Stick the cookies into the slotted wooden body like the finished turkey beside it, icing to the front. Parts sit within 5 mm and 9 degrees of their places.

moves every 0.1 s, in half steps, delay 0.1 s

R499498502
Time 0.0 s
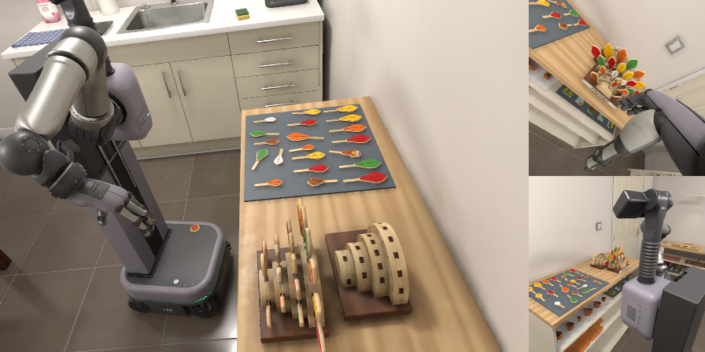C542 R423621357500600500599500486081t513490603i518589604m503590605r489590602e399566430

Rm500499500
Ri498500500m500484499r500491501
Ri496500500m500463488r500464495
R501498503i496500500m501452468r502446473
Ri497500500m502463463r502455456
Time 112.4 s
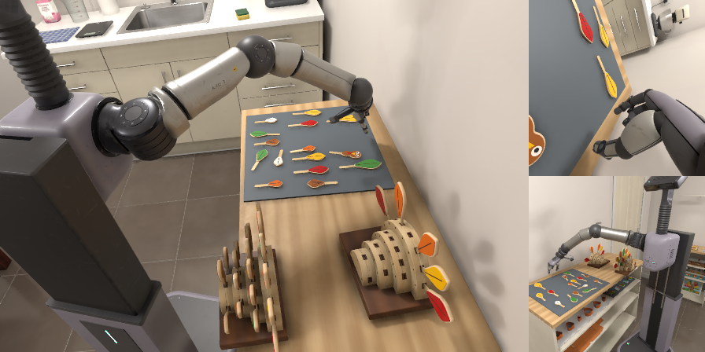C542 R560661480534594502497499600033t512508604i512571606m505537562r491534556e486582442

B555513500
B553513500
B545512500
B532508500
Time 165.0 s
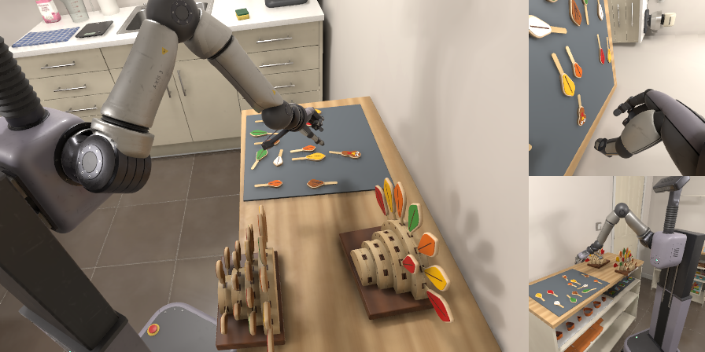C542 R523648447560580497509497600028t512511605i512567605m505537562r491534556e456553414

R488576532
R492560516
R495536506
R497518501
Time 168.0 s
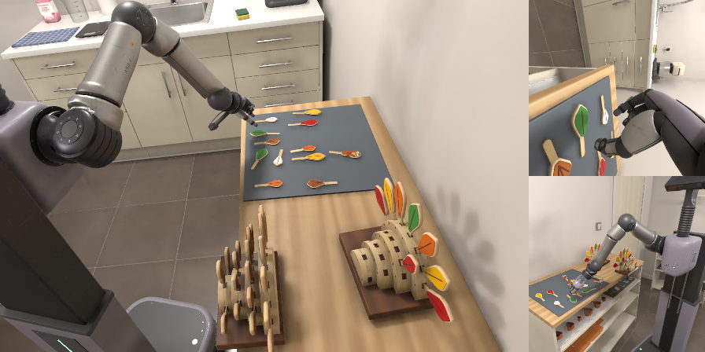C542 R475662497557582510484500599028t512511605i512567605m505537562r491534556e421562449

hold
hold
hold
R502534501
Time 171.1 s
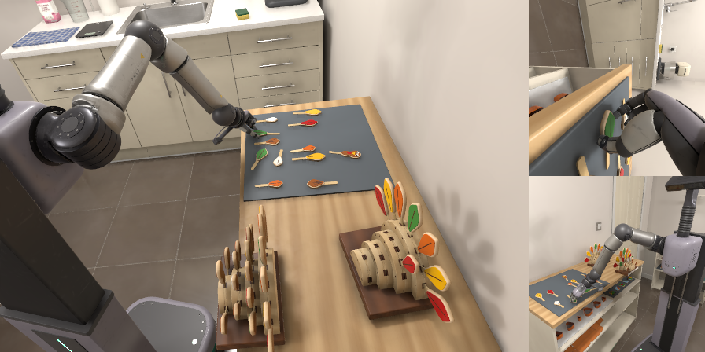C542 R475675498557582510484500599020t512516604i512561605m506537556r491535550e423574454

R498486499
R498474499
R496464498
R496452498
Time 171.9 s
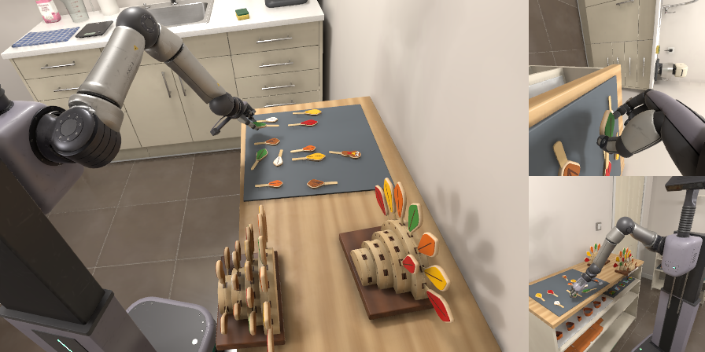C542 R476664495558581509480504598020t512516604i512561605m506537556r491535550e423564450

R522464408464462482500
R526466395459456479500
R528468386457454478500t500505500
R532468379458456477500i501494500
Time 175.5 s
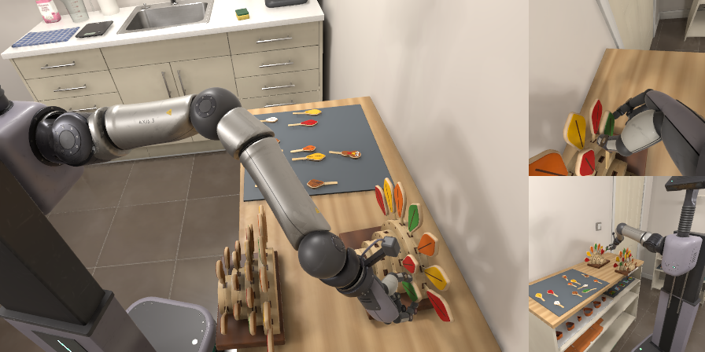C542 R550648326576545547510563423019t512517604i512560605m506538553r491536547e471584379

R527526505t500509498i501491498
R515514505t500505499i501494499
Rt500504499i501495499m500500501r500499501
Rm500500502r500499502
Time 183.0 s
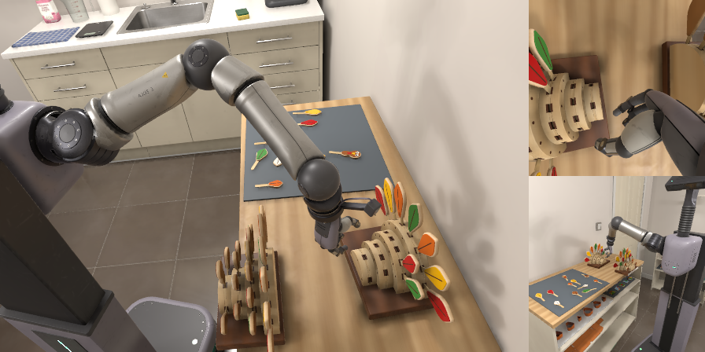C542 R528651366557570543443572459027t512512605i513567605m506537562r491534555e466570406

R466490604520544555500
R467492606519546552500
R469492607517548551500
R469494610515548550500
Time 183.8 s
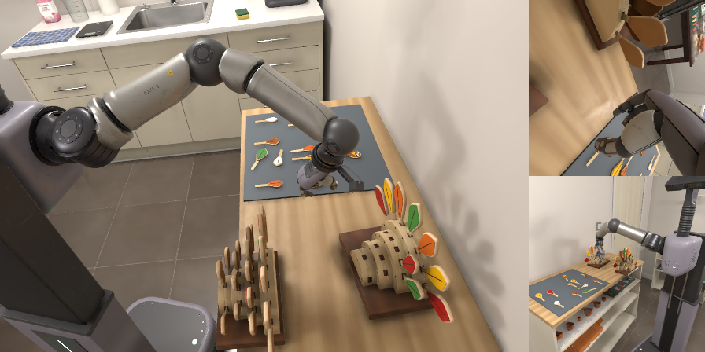C542 R517649400531589534405529512027t512512605i513567605m506537562r491534555e465574415

R474498610503556547500e497508510
R474498610502556546500
R475500608498556544500
R476500606496556543500
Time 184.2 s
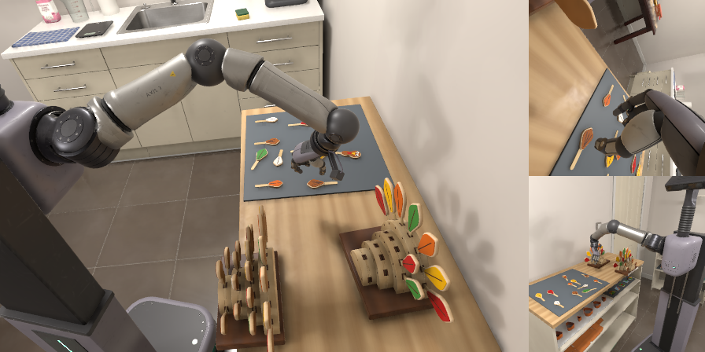C542 R513650418517594528409504541027t512512605i513567605m506537562r491534555e464575417

R477502603495558542500
R477502600493558541500
R478506597489558539500
R479506595487558538500
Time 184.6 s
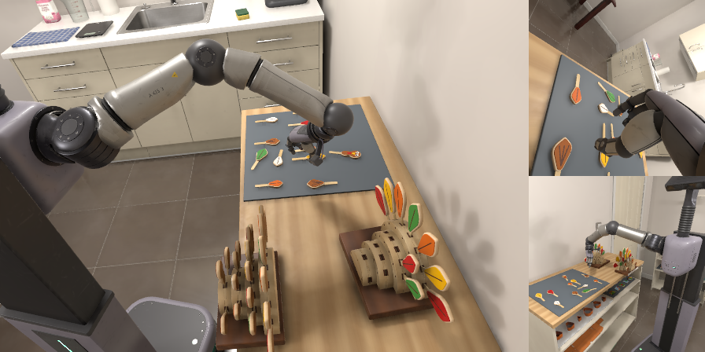C542 R509650434503598522427487568027t512512605i513567605m506537562r491534555e462576422

R482508589486560538500
R482510585482560536500
R485512580480560535500
R485512575478558534500
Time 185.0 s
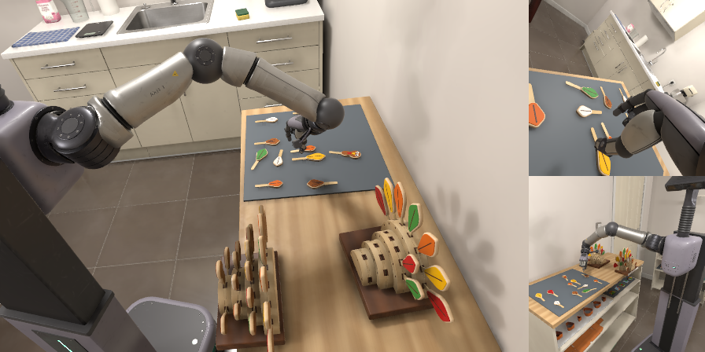C542 R506652449488598515457482588027t512512605i513567605m506537562r491534555e460577427

R486514572475558532500
R486516567474558529500
R488522563473552527500
R489528557478546522500
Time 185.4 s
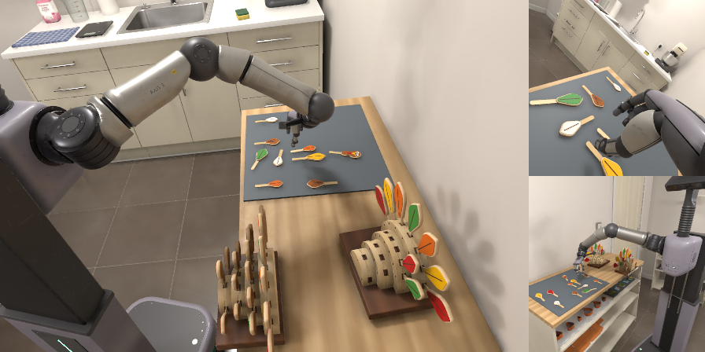C542 R504655460474596507490490599027t512512605i513567605m506537562r491534555e456579433

R491534545483532516500
R493536532489520508500
R495526520494510504500
R496514509
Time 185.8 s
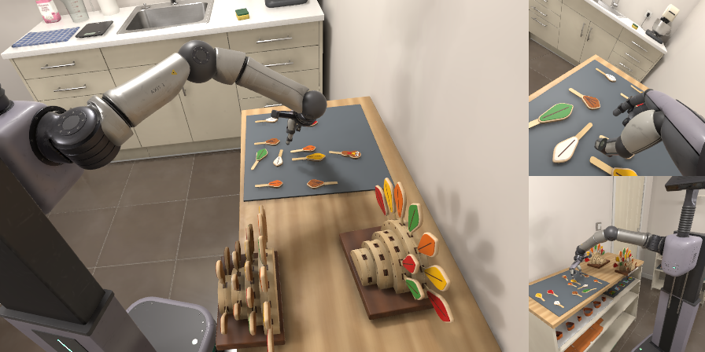C542 R502660467466594503508499600027t512512605i513567605m506537562r491534555e455583436

hold
hold
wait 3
R497498496
hold
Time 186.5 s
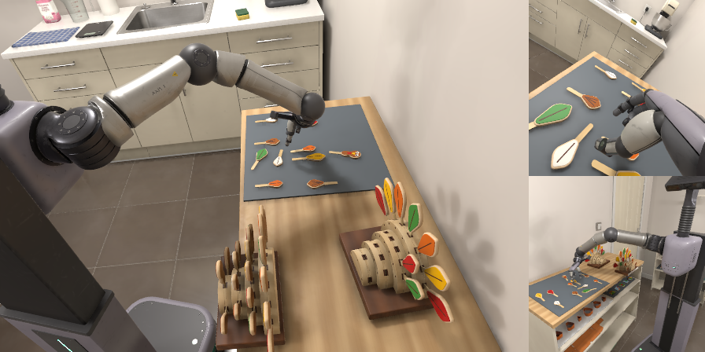C542 R502661468466594503509500600027t512512605i513567605m506537562r491534555e455583436

hold
hold
hold
B503499500
B512497500
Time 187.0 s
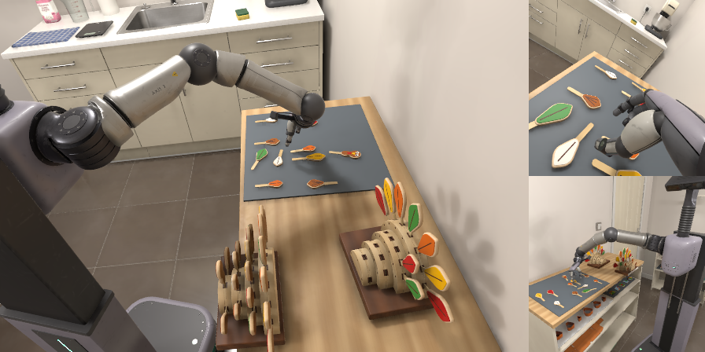C542 R502661468466594503509500600027t512512605i513567605m506537562r491534555e455583436

B525494500
B538491500
B549489500
B557487500
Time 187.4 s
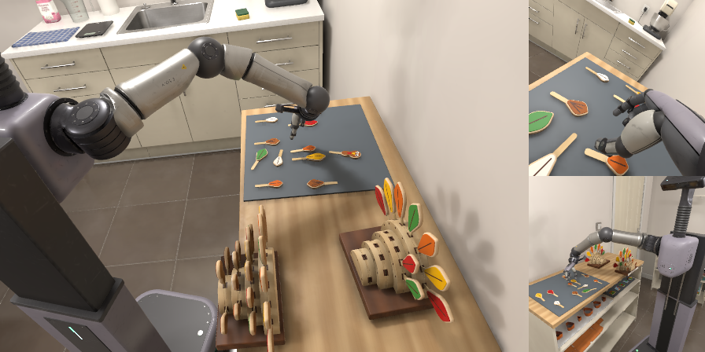C542 R509661481466594503509500600027t512512605i513567605m506537562r491534555e461583449

B562486500
B562486500
B560486500
B555487500
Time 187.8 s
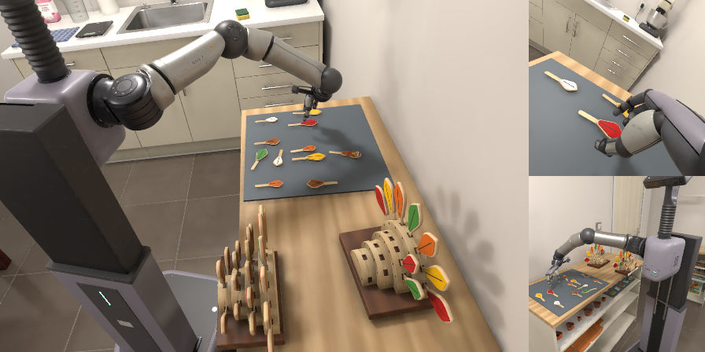C542 R521662505466594503509500600027t512512605i513567605m506537562r491534555e473583473

B547489500
B536492500
B524495501
B511498500
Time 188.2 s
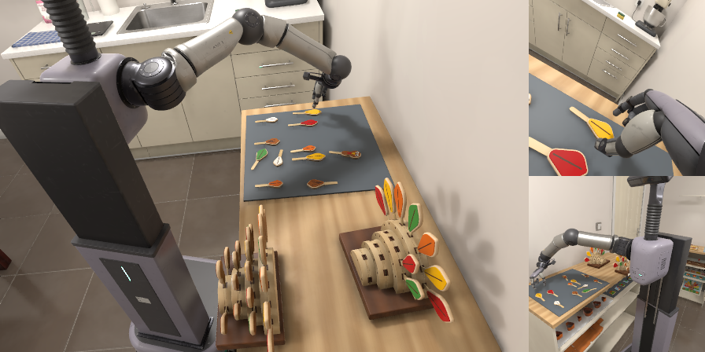C542 R528662520466594503509501600027t512512605i513567605m506537562r491534555e480583488

hold
hold
hold
hold
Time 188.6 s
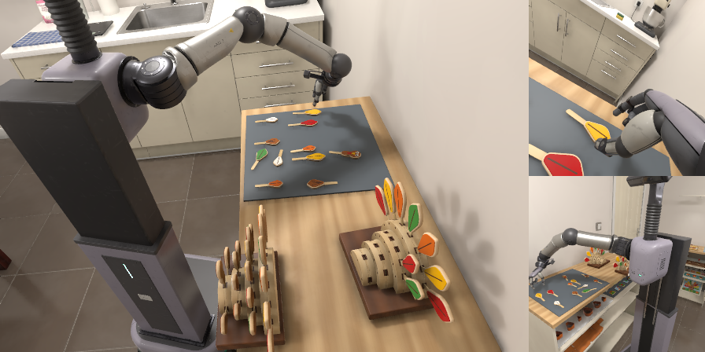C542 R528661520466594503509500600027t512512605i513567605m506537562r491534555e481583489

hold
hold
hold
R500532504
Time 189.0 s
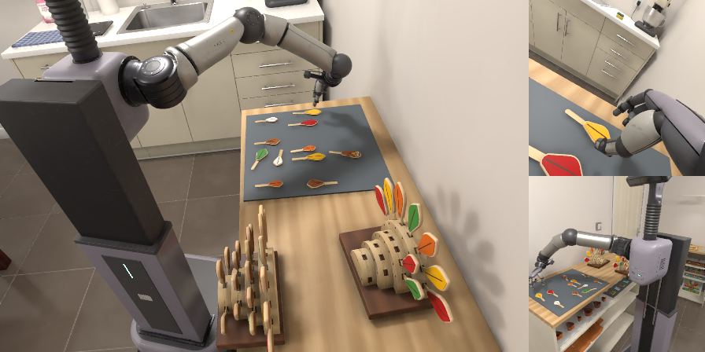C542 R528661520466594503509500600027t512512605i513567605m506537562r491534555e481583489

R503562513500502500500
R504574511
R504560506
R499538502
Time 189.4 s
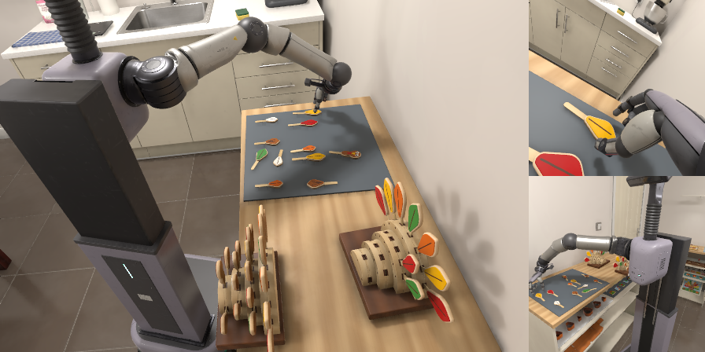C542 R529671522466594503510501600027t512512605i513567605m506537562r491534555e483591488

R497522501
R497512501
R498506499
hold
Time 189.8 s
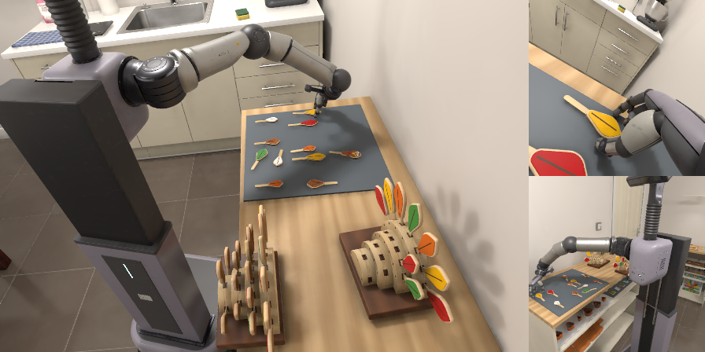C542 R529675522466594503510500599027t512512605i513567605m506537562r491534555e483594488

hold
Rt500505500i500496500
Ri500495500
Rt500505500
Rt500505500i500495500
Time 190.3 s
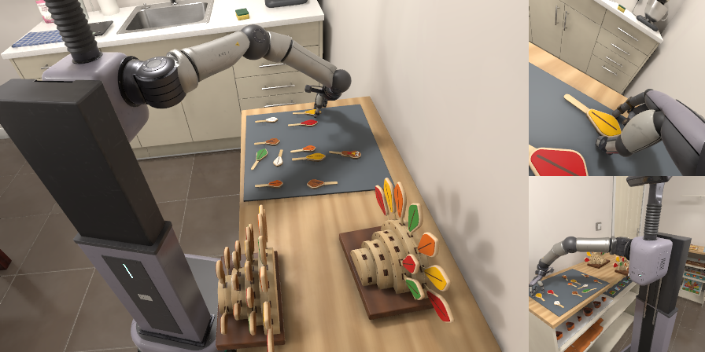C542 R529675522466594503510500599022t513515605i513563605m506537562r491534555e483594488

Ri500495500
Rt500501500i500498500
Rt500506499i500495499m500500499r500500499
Rt500510498i501491498m500500497r500500497
Rt500512497i501489497
Rt500511498i501490498m500500497
Rt500507499i500493499m500500497r500500498
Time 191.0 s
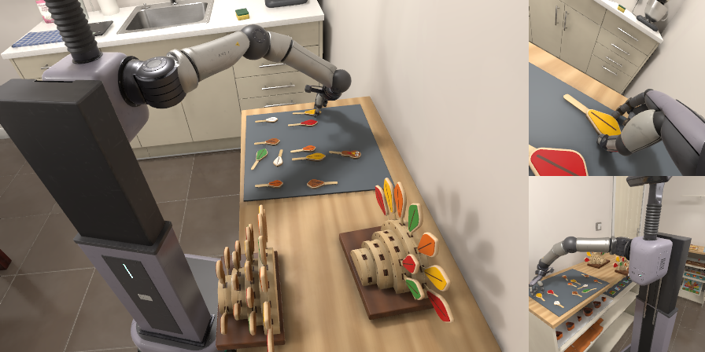C542 R529675522466594503510500599019t513517604i513560605m506537559r491534553e483594488

Rt501506499i501495499r500500498
Rm500500497
Rt500506499i501494499r500501498
Rm500500499
R498496499
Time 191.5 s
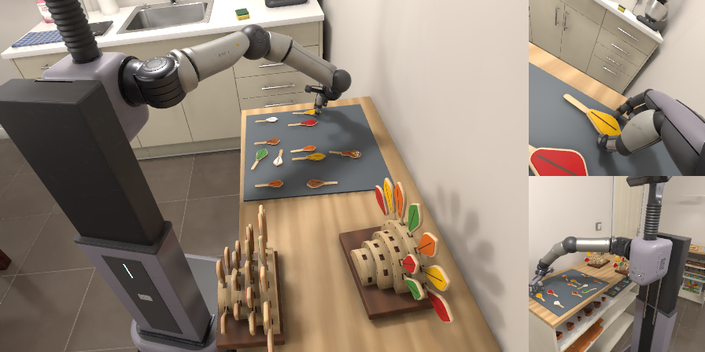C542 R529675522466594503510500599019t513517604i513561605m506537556r491534550e483594488

R498490499
R498480499
R498468499
R496450498
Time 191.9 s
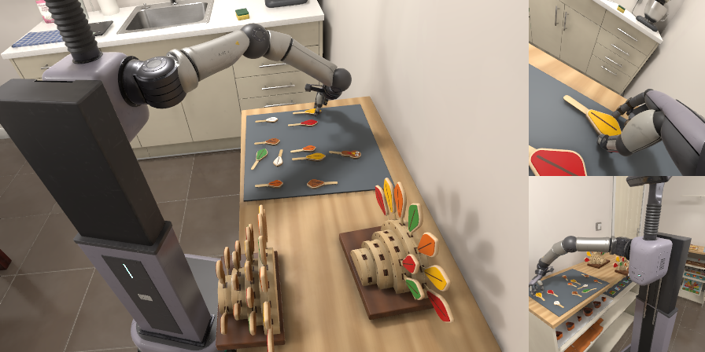C542 R529673522466594503510500599019t512517604i513561605m506537556r491535550e483592488

R497430501
R496428498
R496448498
hold
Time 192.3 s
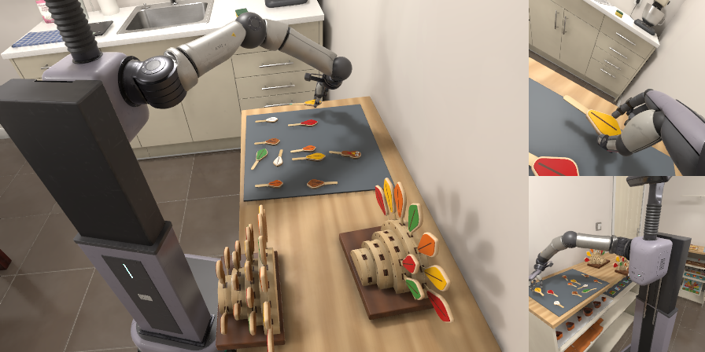C542 R529663522466594503510500599019t512517604i513561605m506537556r491535550e481585489

R498490499
hold
hold
hold
hold
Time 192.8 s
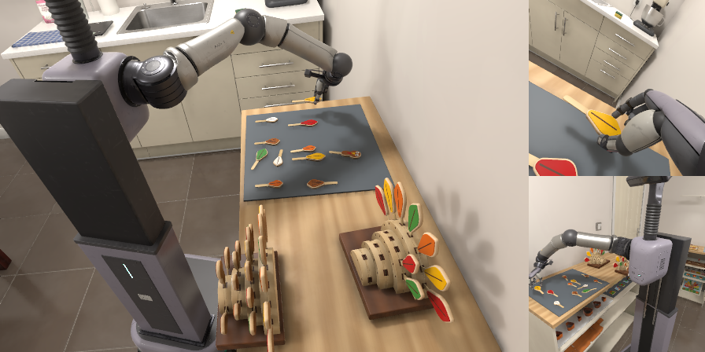C542 R529662522466594503510500599019t512517604i513561605m506537556r491535550e481584489

B498500500
B492501500
B482502500
B472504500
B463505500
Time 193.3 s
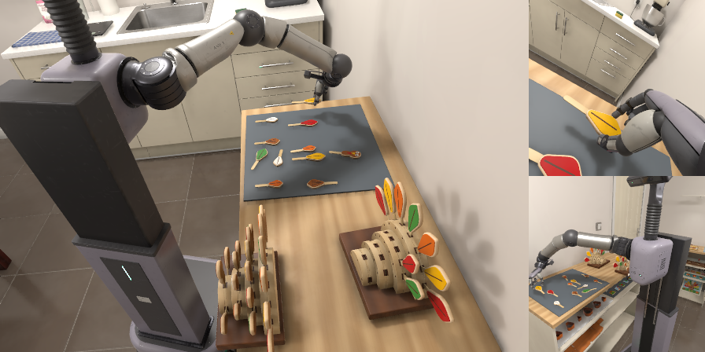C542 R528662518466594503510501599019t512517604i513561605m506537556r491535550e479584483

B456505500
R496498498 B449506500
B442507500
B437508500
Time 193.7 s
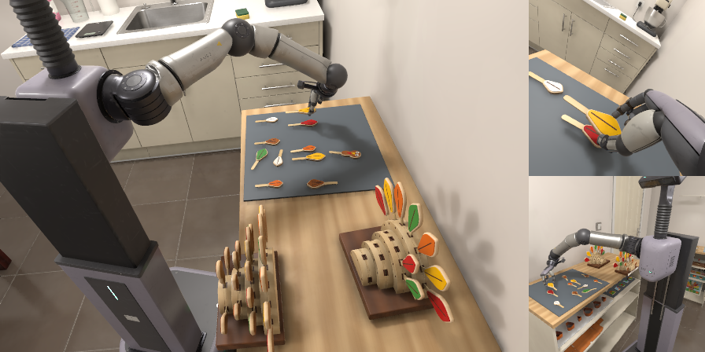C542 R521662499466594503510501599019t512517604i513561605m506537556r491535550e471584463

B433508500
B430508500
B429509500
B429509500
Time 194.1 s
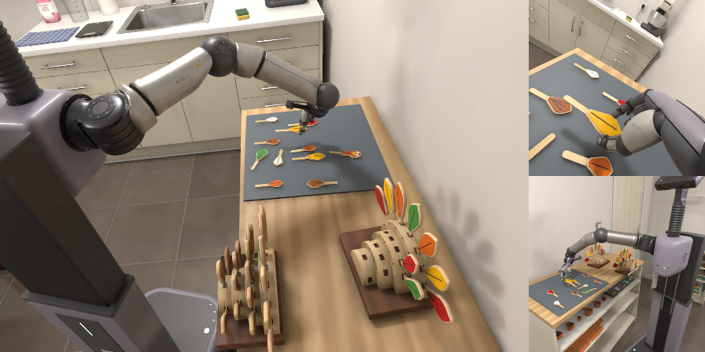C542 R510662472466594503510500599019t512517604i513561605m506537556r491535550e461584436

B430509500
B432508500
B436508500
B441507500
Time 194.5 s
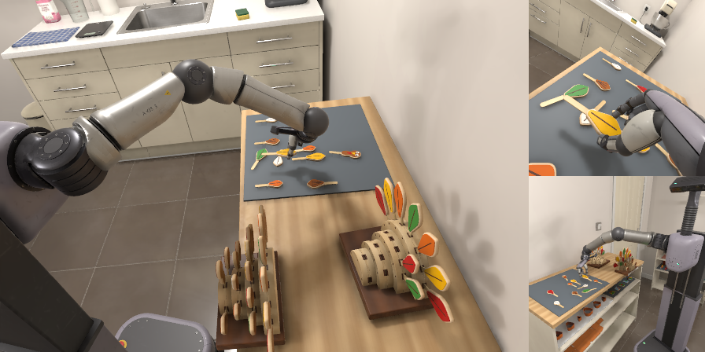C542 R500662444466594503510500599019t512517604i513561605m506537556r491535550e451584408

B447506500
B454505500
B462505500
B471504500
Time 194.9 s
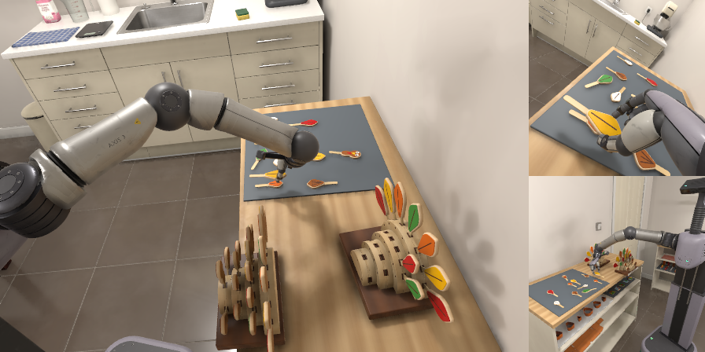C542 R493661424466594503510500599019t512517604i513561605m506537556r491535550e444585389

B480503500
B489501500
hold
hold
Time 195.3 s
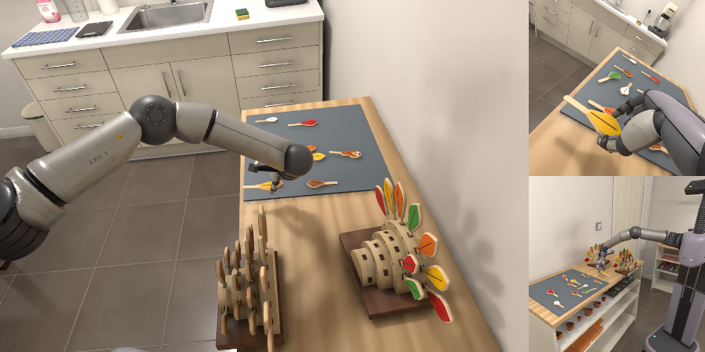C542 R490661417466594503510500599019t512517604i513561605m506537556r491535550e442585384

hold
hold
hold
hold
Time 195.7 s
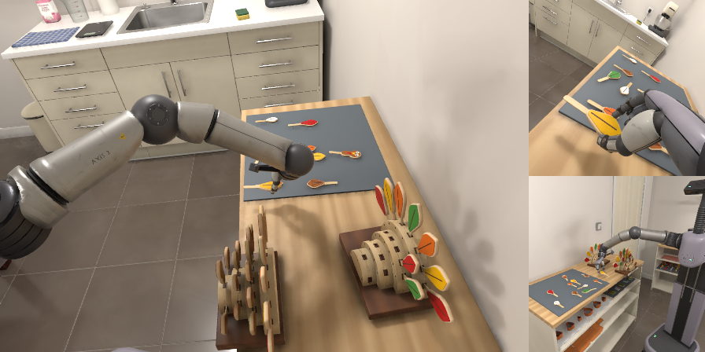C542 R490662417466594503510500599019t512517604i513561605m506537556r491535550e442584384

hold
hold
R498480499
R498458495501500498500
R503430486501500489500
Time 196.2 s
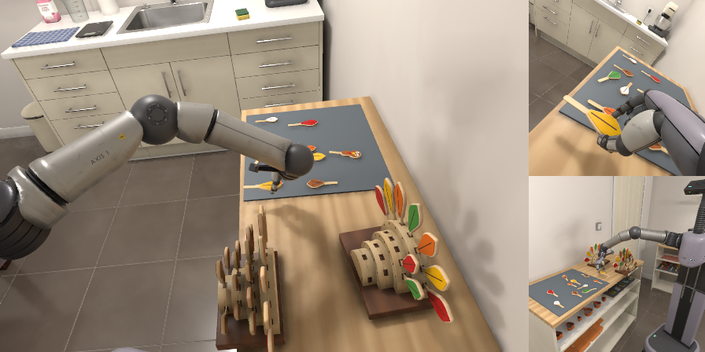C542 R490661417466594503510500599019t512517604i513561605m506537556r491535550e441583384

R509412473504500479500
R520402456505500462500t501505499
R531402439507500450500t502506499
R541408422506500438500t502507499i501492499
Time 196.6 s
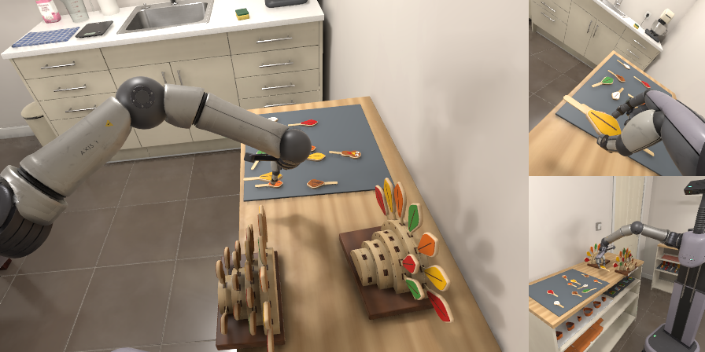C542 R493647413478597505510497599019t513517604i513561605m506537556r491535550e436570384

R548414410508500435500t501509499i501491499m500501499r500501499
R554422402507500432500t500510498i501490498m500501498
R557428395508500435500t500511498i501489498r500501498
R561436392507498437500t500512497i501488497m500500498
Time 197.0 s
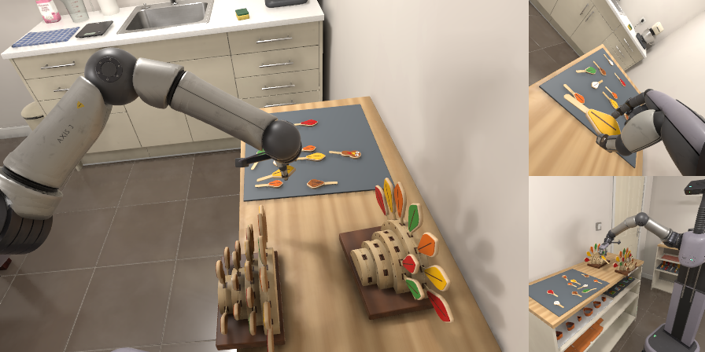C542 R502634399514598510508489599019t513517604i513560605m506538555r491536549e432558380

R564442391507498437500t500511498i501489498
R567450388507500437500t500507499i501493499
R568456387507500437500t500505499i501495499m500500501r500500501
R570464387508500435500m500500502
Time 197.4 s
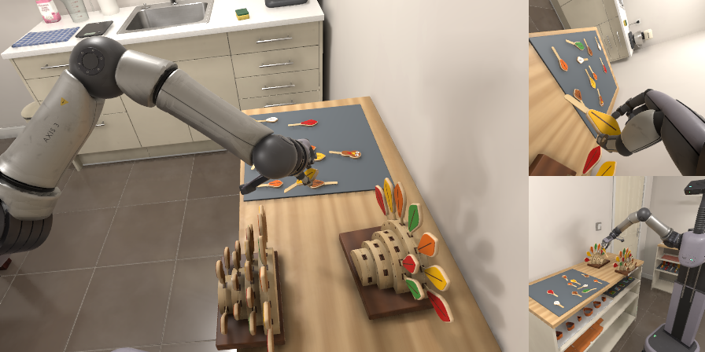C542 R514624382547587515502482598019t513517604i512561605m506537553r491536547e435553372

R574472389507500432500i501494499r500499502
R574484394508500430500m500500502
R575494399508500430500
R578514407506500434500t500507499
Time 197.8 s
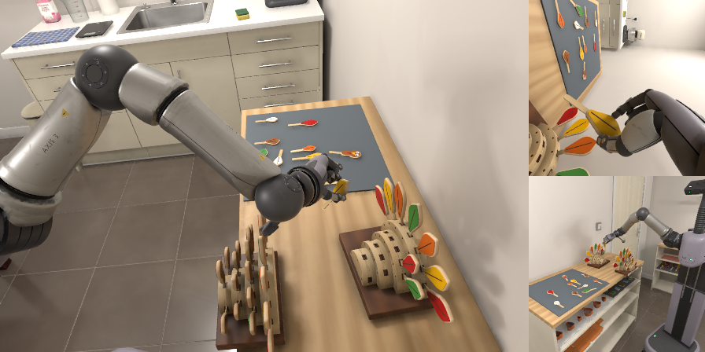C542 R527620364575563518494478597020t513517604i513561605m506537555r491535549e444556361

R581532420506500438500t500506499
R581550440505500455500t500507499i501493499
R576562460503500472500t500508499i501492498m500500499
R564560480502502487500t500510499i501491498m500500498r500501499
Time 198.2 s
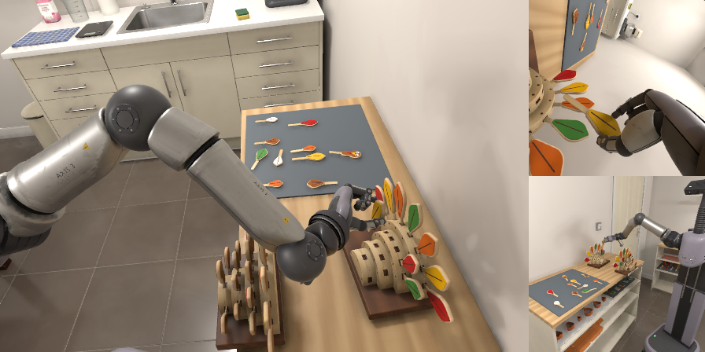C542 R541624352591537521487478597020t513517604i513561605m506537556r491535549e454569348

R549554491t501511498i501490498r500501498
R534540499t501512498i501489498m500500498
R523530503t501513498
R513516502t501509499i501492499
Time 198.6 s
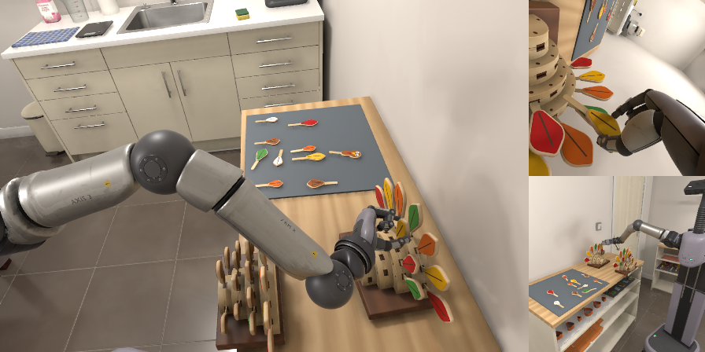C542 R549633350592534520487478597019t513517604i513560605m506538554r491536548e458579342

Rt500505499i500494499
Rm500500501r500500501
Rm500500502
Ri501494499r500499502
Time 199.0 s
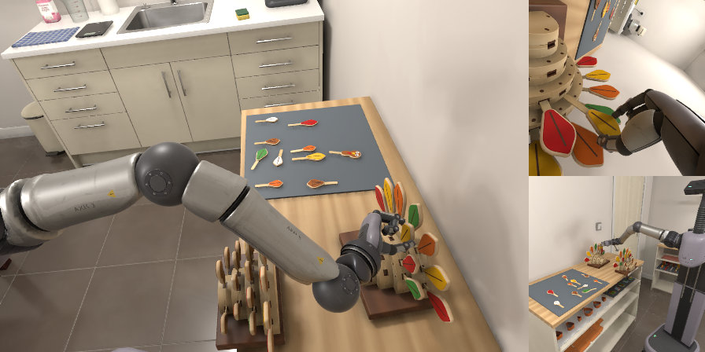C542 R551635350592534520487477597020t513517604i512561605m506537554r491536548e458580341

hold
hold
hold
R498498504
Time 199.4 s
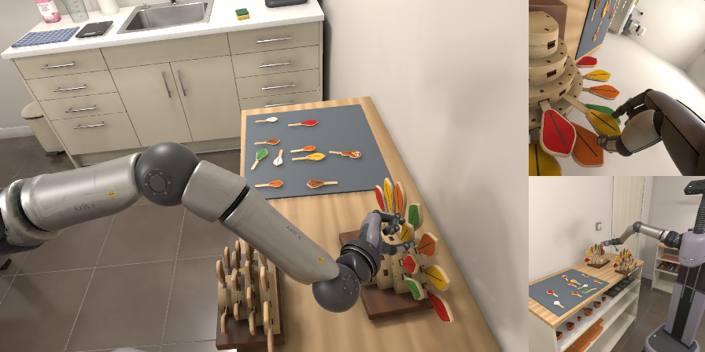C542 R551635350592534520487478597020t512517604i513561605m506537555r491535550e458580341

R497498505
hold
hold
R497498501
hold
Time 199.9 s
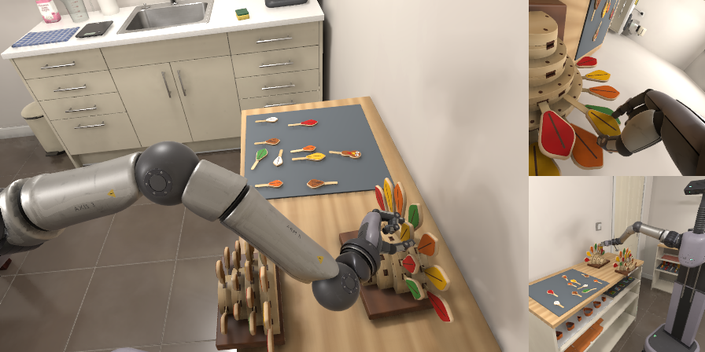C542 R551635351592534520487478597020t512517604i513561605m506538555r491535550e458580341

hold
R497502501
R496506503501500498500
R496510504
R496510504
hold
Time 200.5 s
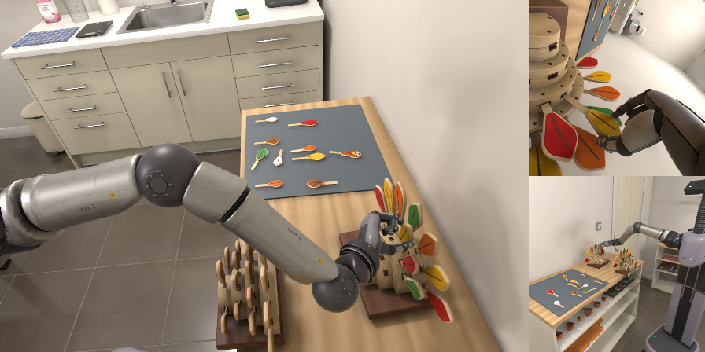C542 R550636351592533520487477597020t512517604i513561605m506538555r491535550e458581341

hold
R497500501
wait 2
R498508504
R499520506
